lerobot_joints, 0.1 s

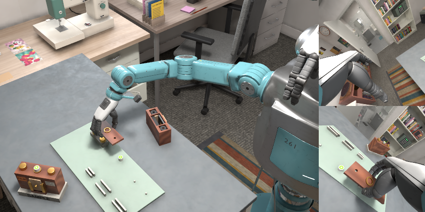R joints 4 74 24 84 75 -66 -5, 474 -621 90, 0 1 -100, 99 -15 0, 45, tips 15 15 124, 24 76 125, 7 76 125. L joints 164 -18 -53 11 62 -114 29, 437 7 613, 11 0 -99, -99 0 -11, 96, tips 15 12 123, 21 -106 124, 4 -106 125. Torso joints 225. Base. Camera 1042 164 1048, -56 -50 -66, -67 75 -1
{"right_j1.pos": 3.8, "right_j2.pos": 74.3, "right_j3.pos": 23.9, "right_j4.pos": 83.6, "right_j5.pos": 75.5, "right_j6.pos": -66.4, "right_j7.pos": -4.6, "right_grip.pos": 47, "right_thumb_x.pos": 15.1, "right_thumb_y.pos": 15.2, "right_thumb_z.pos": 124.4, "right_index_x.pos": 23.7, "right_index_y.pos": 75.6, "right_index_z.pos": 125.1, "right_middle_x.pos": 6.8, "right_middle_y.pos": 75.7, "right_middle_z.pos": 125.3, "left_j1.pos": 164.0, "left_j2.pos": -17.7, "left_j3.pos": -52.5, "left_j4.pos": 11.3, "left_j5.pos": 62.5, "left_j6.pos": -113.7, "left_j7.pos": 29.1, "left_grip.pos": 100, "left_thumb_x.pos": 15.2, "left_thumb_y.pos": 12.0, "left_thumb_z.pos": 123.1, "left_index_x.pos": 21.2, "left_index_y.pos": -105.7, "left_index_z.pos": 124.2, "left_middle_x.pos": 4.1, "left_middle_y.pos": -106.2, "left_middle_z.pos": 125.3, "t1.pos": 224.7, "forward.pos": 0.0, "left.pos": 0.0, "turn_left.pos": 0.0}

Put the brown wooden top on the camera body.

{"right_j1.pos": -4.5, "right_j2.pos": 68.0, "right_j3.pos": 37.8, "right_j4.pos": 93.0, "right_j5.pos": 69.2, "right_j6.pos": -73.1, "right_j7.pos": -0.3, "right_grip.pos": 32, "right_thumb_x.pos": 17.3, "right_thumb_y.pos": 45.2, "right_thumb_z.pos": 117.3, "right_index_x.pos": 22.3, "right_index_y.pos": 60.2, "right_index_z.pos": 122.1, "right_middle_x.pos": 6.1, "right_middle_y.pos": 61.1, "right_middle_z.pos": 121.2, "left_j1.pos": 164.0, "left_j2.pos": -17.7, "left_j3.pos": -52.6, "left_j4.pos": 11.3, "left_j5.pos": 62.5, "left_j6.pos": -113.7, "left_j7.pos": 29.1, "left_grip.pos": 100, "left_thumb_x.pos": 15.2, "left_thumb_y.pos": 12.0, "left_thumb_z.pos": 123.1, "left_index_x.pos": 21.2, "left_index_y.pos": -105.7, "left_index_z.pos": 124.2, "left_middle_x.pos": 4.1, "left_middle_y.pos": -106.2, "left_middle_z.pos": 125.3, "t1.pos": 224.6, "forward.pos": 0.0, "left.pos": 0.1, "turn_left.pos": 0.0}
